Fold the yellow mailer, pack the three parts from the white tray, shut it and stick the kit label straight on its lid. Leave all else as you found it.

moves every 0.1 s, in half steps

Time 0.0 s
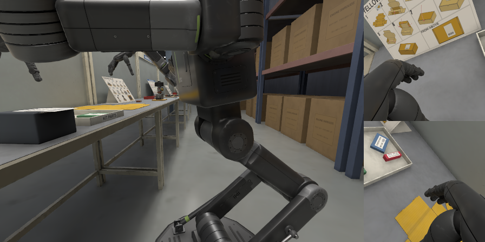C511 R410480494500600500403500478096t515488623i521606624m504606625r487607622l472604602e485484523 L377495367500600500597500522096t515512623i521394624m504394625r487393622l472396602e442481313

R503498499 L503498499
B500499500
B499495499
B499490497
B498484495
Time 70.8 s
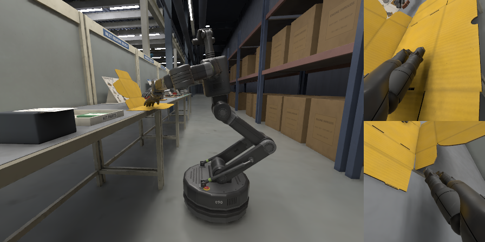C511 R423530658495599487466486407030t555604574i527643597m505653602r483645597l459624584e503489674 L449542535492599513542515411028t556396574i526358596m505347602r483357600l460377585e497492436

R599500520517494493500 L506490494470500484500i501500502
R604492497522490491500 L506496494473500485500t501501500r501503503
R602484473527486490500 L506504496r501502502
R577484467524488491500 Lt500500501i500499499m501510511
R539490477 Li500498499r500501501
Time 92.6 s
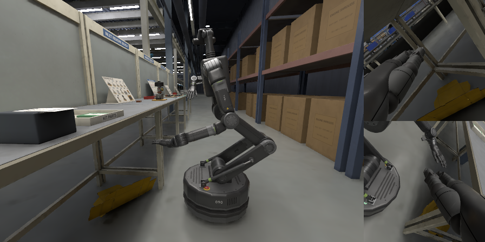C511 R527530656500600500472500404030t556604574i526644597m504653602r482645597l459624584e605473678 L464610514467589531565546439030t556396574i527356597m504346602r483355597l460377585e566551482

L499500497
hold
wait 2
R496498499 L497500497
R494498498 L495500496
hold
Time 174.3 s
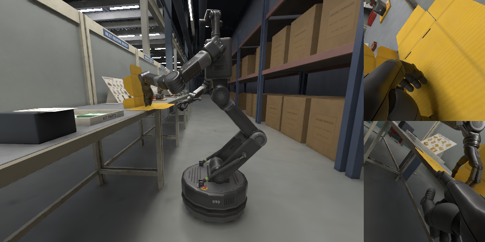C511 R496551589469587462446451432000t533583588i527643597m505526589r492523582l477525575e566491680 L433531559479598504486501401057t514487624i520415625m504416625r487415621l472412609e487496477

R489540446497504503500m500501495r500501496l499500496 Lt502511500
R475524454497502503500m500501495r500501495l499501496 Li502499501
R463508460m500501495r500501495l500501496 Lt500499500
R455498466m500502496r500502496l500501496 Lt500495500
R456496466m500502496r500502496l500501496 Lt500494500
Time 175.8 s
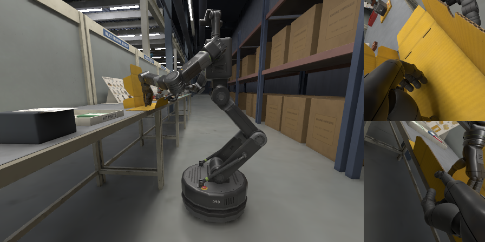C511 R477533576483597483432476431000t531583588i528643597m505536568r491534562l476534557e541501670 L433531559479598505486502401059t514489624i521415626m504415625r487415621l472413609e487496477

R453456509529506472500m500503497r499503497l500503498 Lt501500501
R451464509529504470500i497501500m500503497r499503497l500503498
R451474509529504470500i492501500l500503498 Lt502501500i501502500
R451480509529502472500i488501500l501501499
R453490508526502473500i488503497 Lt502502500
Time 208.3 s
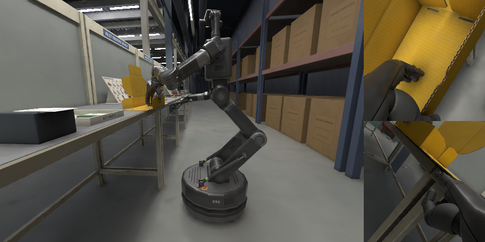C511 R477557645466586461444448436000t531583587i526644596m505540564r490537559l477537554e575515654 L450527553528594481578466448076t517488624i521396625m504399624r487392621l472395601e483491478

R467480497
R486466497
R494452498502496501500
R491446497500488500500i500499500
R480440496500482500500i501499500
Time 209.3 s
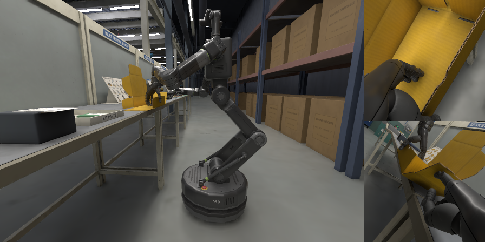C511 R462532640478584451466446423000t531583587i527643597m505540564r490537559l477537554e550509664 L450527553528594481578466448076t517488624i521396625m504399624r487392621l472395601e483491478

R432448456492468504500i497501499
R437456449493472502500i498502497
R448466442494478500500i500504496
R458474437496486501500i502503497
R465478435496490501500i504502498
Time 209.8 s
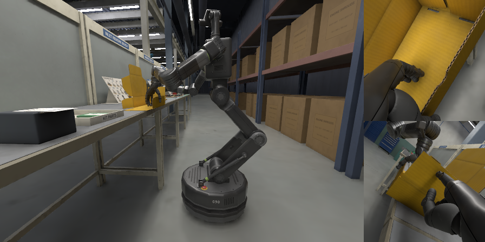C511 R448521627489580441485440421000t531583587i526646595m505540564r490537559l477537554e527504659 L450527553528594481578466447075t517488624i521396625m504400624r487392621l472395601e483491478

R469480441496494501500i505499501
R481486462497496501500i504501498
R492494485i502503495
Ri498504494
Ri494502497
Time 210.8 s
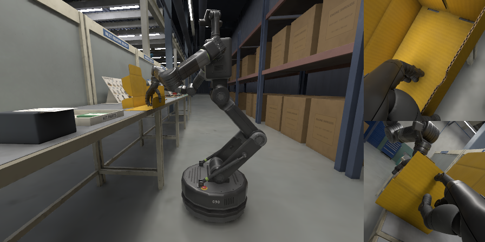C511 R444518619490579439488438422004t530568606i523635605m505538581r490534568l477535558e522504655 L450527553528594481578466448075t517488624i521396625m504400624r487392621l472395601e483491478

Rt486422518i498469520m499558545r497562555l496545552
Rt489448501i499484509m499548519r498563533l493567533
Rt494474495i500492503m499525502l493558506
Ri500497501m500515499r500518498l500526494
Rm500509500r500510498l501511495
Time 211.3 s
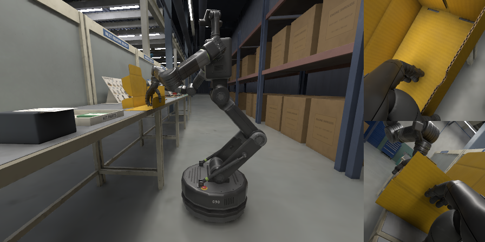C511 R444518619490579439488439422096t515489623i521604625m504601625r488600623l471600605e522504655 L450527553528594481578466448075t517488624i521396625m504400624r487392621l472395601e483491478

hold
Ri501500500
Ri500501500
Ri500502499
R501494496t500511502i500493501m500496500r500495500l500497502
R503482491498500499500i500486501m500490500r500490500l500493504
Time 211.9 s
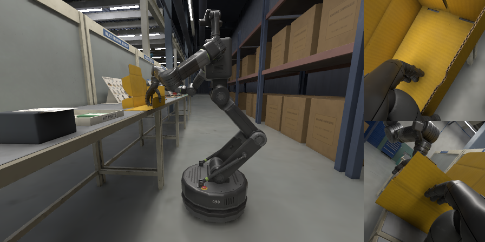C511 R444518619490579439488439422096t515489623i521603625m504604626r488605622l472604603e522504655 L450527553528594481578466448075t517488624i521396625m504400624r487392621l472395601e483491478

R505472485m500489500r500488500l500492504
R508468484496500501500t500506500i500496500m500491500r500490500l501492504
R508466484t500504500i500498500r500495500l500497501
R506466481496500501500t500504500i500499500r500497500l500499501
R501466473t500505500i500496500m500499499r500499500l500498501
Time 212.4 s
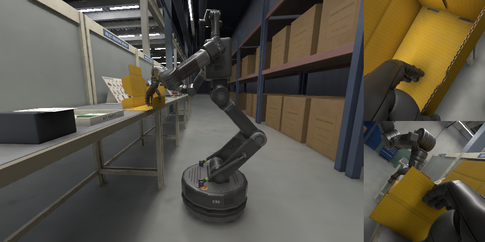C511 R446510615490577437488436424074t515502624i521591626m504590626r488592622l472594607e524505655 L450527553528594481578466448075t517488624i521396625m504400624r487392621l472395601e483491478

R495470458500500500500t500511500i500494500m500497499l500498501
R489476446503500499500t500501500i500501500m500501500
R489490437504500499500t500497500
R489504437504500499500
R490516442509500499500
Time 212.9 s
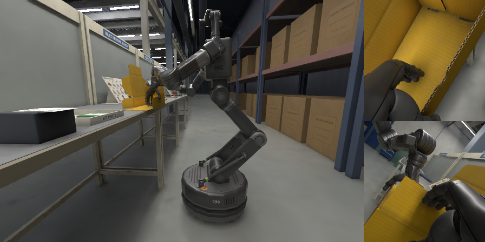C511 R444506603490578439488438423070t515504625i521588626m504590625r488591622l472592608e521506651 L450527553528594481578466448075t517488624i521396625m504400624r487392621l472395601e483491478

R491522446516500497500i500504500
R492526455527500496500
R492528466534500494500m500502500
R495526477536500493500i500499500
R497524484535500495500m500502500
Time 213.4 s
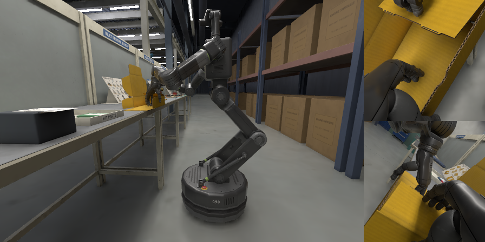C511 R443513593494591458485457411073t515503625i521592626m504590625r488591622l472592608e516505649 L450527553528594481578466447075t517488624i521396625m504400624r487392621l472395601e483491478

R497522489535500495500
R498524493538500494500
R499528497538500494500m500501500
R499526502529500495500
R499514502516500497500
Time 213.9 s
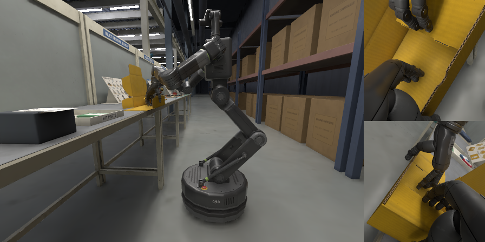C511 R442520593498599487484487402074t515503625i521591626m504592625r488591622l472592608e511500649 L450527553528594481578466447075t517488624i521396625m504399624r487392621l472395601e483491478

hold
Rm500499501
hold
Rt500502500i500501500m500500501r500498500l500498501
R499500497503500499500t500504500r500495500l500495501
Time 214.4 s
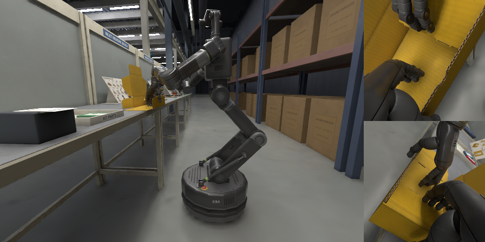C511 R443520593499599490484489402073t515503625i521591626m504592626r488591622l472592608e511500649 L450527553528594481578466447075t517488624i521396625m504399624r487392621l472395601e483491478

R499500497504500499500t500504500m500500499
R499498497506500500500t500504500i500501500r500495500l500495500
R500498500507500498500t500504500m500500499r500495500l500495500
R500498500507500498500t500504500i500501500r500495500l500495500
R499500497507500498500t500504500i500501500m500500501r500495500l500495500
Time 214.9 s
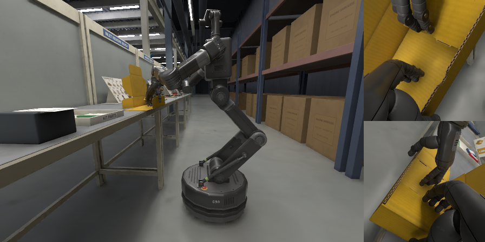C511 R443520593499600494484494401068t515509625i521593626m504592625r488585622l472583609e509499648 L450527553528594481578466447075t517488624i521396625m504400624r487392621l472395601e483491478

R499498497506500500500t500504500l500495500
R498498499507502498500t500504500i500501500r500495500l500495500
R500498500507502498500t500504500i500501500r500495500l500495500
R500500500507500498500t500503500l500495500
R501502503t500503500i500501500r500495500l500495500
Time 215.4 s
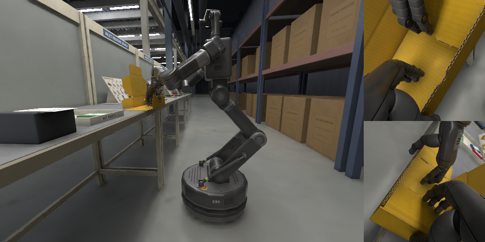C511 R443520593500600500484500401064t515514625i521594626m504592626r487582622l472575609e508497648 L450527553528594481578466447075t517488624i521396625m504399624r487392621l472395601e483491478

R501504504504500499500t500503500r500495500l500495500
R500504506504500499500t500503500i500501500l500495500
R500504506504500499500t500503500i500501500r500495500l500495500
R500504506504502499500t500503500l500495500
R500504506504502499500t500503500i500501500r500500499l501495500
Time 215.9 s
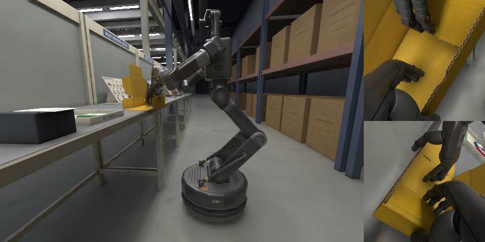C511 R443520594500600503484503401061t515518625i521595626m504592626r487581622l472568609e508497648 L450527553528594481578466447075t517488624i521396625m504399624r487392621l472395601e483491478

R500506506t500503500i500501500l501495500
R499506508t499503500l500495500
R499506508t499503500i500501500r500499500l500495500
R501506509498500499500t500503500r500500501l500499500
R501506509496500499500t500503500i500501500
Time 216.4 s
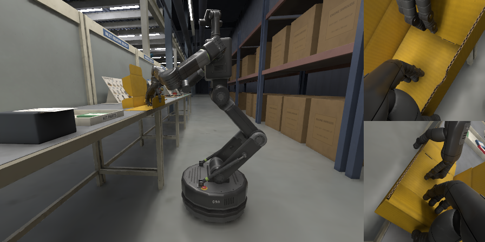C511 R443521595500600504484504401057t515523625i521597626m504592626r487582622l473565610e508497649 L450527553528594481578466447075t517488624i521396625m504399624r487392621l472395601e483491478

R501506511496502499500t500503500l500499499
R501506509496502499500t500503500i500501500
R501506509496502499500t500503500r500500499
R499506508494500500500t500503500l500498500
R500506506492500499500t500503500i500501500l500498500
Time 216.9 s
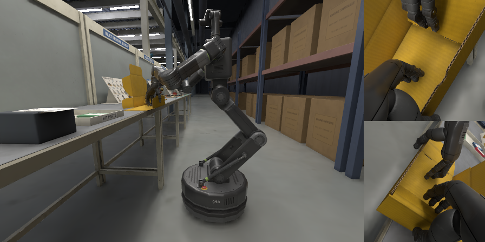C511 R443522597499600499485499401053t515527625i521598626m504592626r487583621l473568609e510498650 L450527553528594481578466447075t517488624i521396625m504399624r487392621l472395601e482491478

R501506504t500503500l500498500
R499506502498502499500t500503500l500498500
R499504502t500503500
Ri500501500l500498500
Rt500502500l500498500
Rt500502500
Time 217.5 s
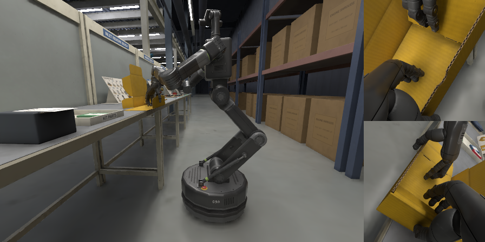C511 R443522597499600497484497401050t515532625i521600626m504592626r487583621l473569610e511499651 L450527553528594481578466447075t517488624i521396625m504399624r487392621l472395601e482491478

Rt502517496i500496500m500487499r500489501l500501500
Rt506534485i500483502m499488501r497491502
Rt506535481i502483502m499485498r498484497l499489500
Rt506534480i503483501m500484496r497484497l500485498
Rt506533478i501483499m500485496r499484496
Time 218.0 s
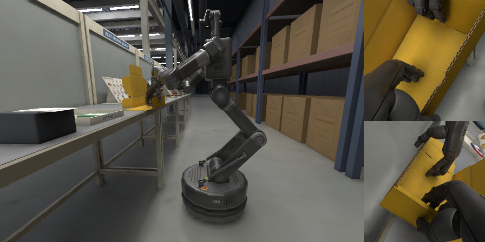C511 R443523599499600498484497401021t517543621i523582628m503575624r484573621l472568610e512499651 L450527553528594480578466448075t517488624i520397625m504400624r487392621l472395601e482491478

Rt506532478i500483499m501485495r501485496l501488497
Ri499484497m501485494
Ri499484496r502488496l501491498
Ri498484496m501489495r502490497l501493499
hold
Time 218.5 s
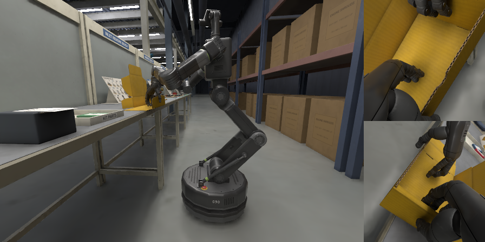C511 R443523598500600498486498401012t517542621i523569626m504568622r483567620l472563609e511499651 L450527553528594481578466448075t517488624i520397625m504400624r487392621l472395601e483491478

hold
Ri498485495
Ri499485495m500494497r501492497
Rr502491496
Rt503519490i499498500m500507505r502498500l500502500
Rt500508498i498491497m500504504r504502502 Li500499500m500499500
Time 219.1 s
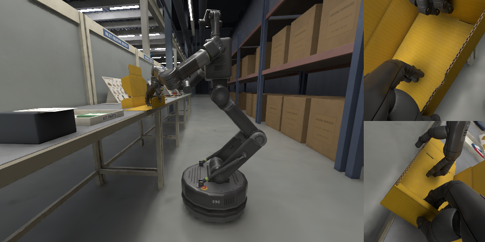C511 R443524599500600498485498401004t517545620i523564625m504564621r484563619l473563609e511499651 L450527553528594481578466448074t517488624i520397625m504400624r487392621l472395601e483491478

R499496489500502500500t501521490i498484494m500499502r503500502 Lt500501500
R500498487t503526486i498479492m500494499r502498500l499499500 L506514496r500498499l500499499
Rt504529484m500493498r501497499l500498500 Lt500503500i500498499m500498500r500497499l500497498
R498498487500500500500m500496499r501497499 Lt500503500i501497499m500497500r500497498
R498500487502500501500t504527485i499482493m500498499 Lt500506500i501493497m500494500r500495497l500494496
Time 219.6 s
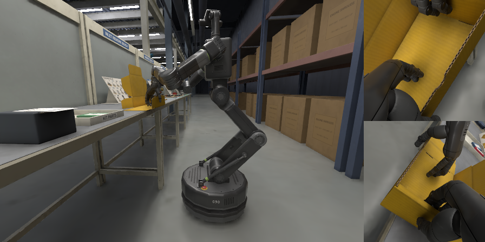C511 R444524598500600498484498401004t516544621i521562625m504564623r488564621l473563609e511499651 L450527553528594481578466448077t517490624i518397625m504399624r487390620l472393600e482491478

R499500485503500499500t504526486m500498500r500498500l500499500 L504512493t499514500i502487493m500488498r500490493l500491493
R499502485i500483494m500499500 L504508495t499522499i503478485m501483495r500486490l499488489
R498506487t504526486 L506484496t499519498i504478484m501480493l499491491
R499512489t504525487i500484495 L509450497i502489492m501477492r500495496l499495495
R503518492t504524488i499483494l499500500 L511424497501500498500t500502499i500501502m501489496r500501501l500498498
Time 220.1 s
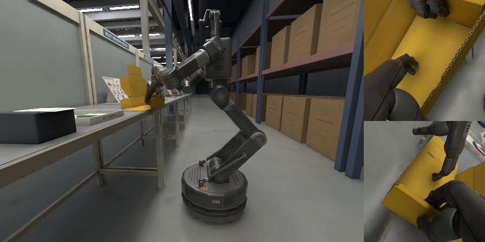C511 R443524597500600500484500401004t517545621i521563626m504564623r488563621l473563610e511499650 L451523552530593479577463448096t515514622i522374609m504379618r487375609l471381591e481489478

R504524495502500501500t503522489i499483494 L515418501504502506500i499506506m500504502r500503503l501500500
R504534495t502521490r500497499l500500499 L526424504511504516500i499508506m500510505r500504504l501502502
R504544495t502520490 L534432511517504525500i500506505m500511505r500504503l501504503
R503550497 L542458533520504528500i500505504m500508504r500505503l501504504e505504491
R501546496 L545484560522506529500i500505503m500506503r500505503l500504503
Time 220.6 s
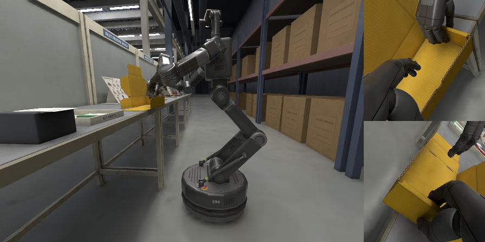C511 R443526597499600499484499401004t516544621i521563625m504564623r487563621l473563609e512500650 L457507555517598487580479444096t515513622i521382617m504386621r487380614l472383593e480486476

R503540497 L553506581524506529500i500505503m500505503r500505503l500504503
R503544497t502523489i499483494 L554518592524506529500i500505503r500505503l500504503
R503538497 L545522593520506523500i500505503r500504503l500504503
R503538497 L532522587515504518500i500505503r500504503l500504503
R503536497 L514524566509502511500i500504502r500504503l500504503
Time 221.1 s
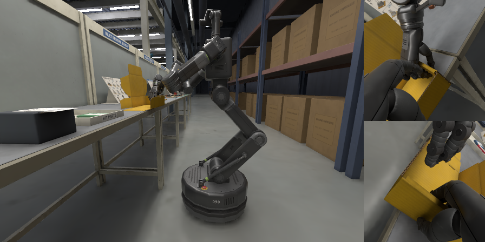C511 R443529597499600499483499401004t516544621i522562625m504564623r487563621l473563609e512501650 L469510579491599507578511439096t515513622i521390622m504392625r487387619l472390598e483495488

R503534497 L502530543r500505502
L495530521l500502502
L496530507l500502502
L496526499e505504491
L496528494
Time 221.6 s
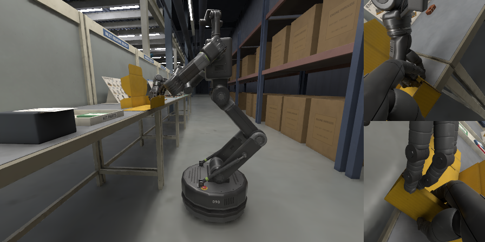C511 R443529597498600499483499401004t516544621i522562625m504564623r487563621l473563609e513501650 L470515586488599509578515439096t515513622i521393623m504391624r487392621l472393601e485499492

L495526496
hold
Lm500503502
Lm500504503
hold
Rt501513494i499491497r500499500 L495522496
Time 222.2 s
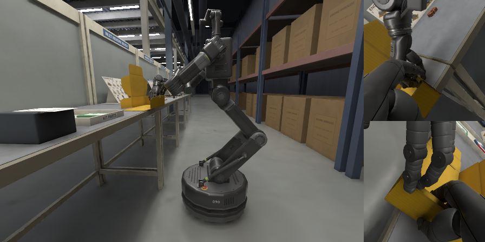C511 R443530597498600499483499401004t516544621i522562625m504564623r487563621l473563609e512501649 L470516585485598511577519439096t515513622i521393623m504391623r487392621l472394601e485499491

Rt500501500i500499500m500499500r500499500 L495524496m500504503
Rt500499500i500501500m500501500r500501500l500501500 L495528496
Rt501499500i500501500m500502500r500502500l500502500 L493530496m500505503
R501518498t501499499i500503500m500503500r500503500l500503500
R500518500t501499499i500505501m500504500r500504500l500503500 Lm499506504
